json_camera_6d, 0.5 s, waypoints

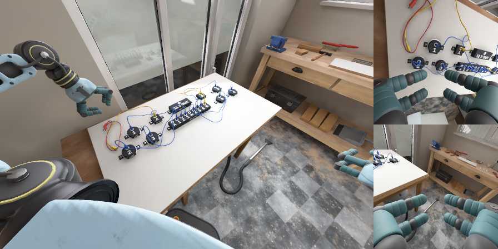R 532 92 389, 36 -43 83, 92 3 -38, 25, tips 19 -21 109, 19 21 109, -19 21 109, -19 -21 109. L -329 -63 504, 28 52 80, 59 -76 29, 26, tips 19 21 109, 19 -21 109, -19 -21 109, -19 21 109. Base. Head 22 50. Camera 591, 0 -64 -76
{"right": {"position": [0.532, 0.092, 0.389], "rotation": [-0.142, -0.905, -0.402, 0.924, 0.025, -0.382], "gripper": 0.025, "thumb": [0.019, -0.021, 0.109], "index": [0.019, 0.021, 0.109], "middle": [-0.019, 0.021, 0.109], "ring": [-0.019, -0.021, 0.109]}, "left": {"position": [-0.329, -0.063, 0.504], "rotation": [-0.760, -0.390, 0.519, 0.586, -0.757, 0.289], "gripper": 0.026, "thumb": [0.019, 0.021, 0.109], "index": [0.019, -0.021, 0.109], "middle": [-0.019, -0.021, 0.109], "ring": [-0.019, 0.021, 0.109]}, "base": [0.000, 0.000, 0.000], "head": [0.392, 0.871]}

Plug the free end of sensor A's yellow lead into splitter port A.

{"right": {"position": [0.532, 0.092, 0.389], "rotation": [-0.142, -0.905, -0.400, 0.923, 0.025, -0.383], "gripper": 0.025, "thumb": [0.019, -0.021, 0.109], "index": [0.019, 0.021, 0.109], "middle": [-0.019, 0.021, 0.109], "ring": [-0.019, -0.021, 0.109]}, "left": {"position": [-0.408, -0.038, 0.482], "rotation": [-0.890, -0.347, 0.296, 0.456, -0.683, 0.571], "gripper": 0.026, "thumb": [0.019, 0.021, 0.109], "index": [0.019, -0.022, 0.109], "middle": [-0.019, -0.021, 0.109], "ring": [-0.019, 0.021, 0.109]}, "base": [0.000, 0.000, 0.000], "head": [0.391, 0.872]}
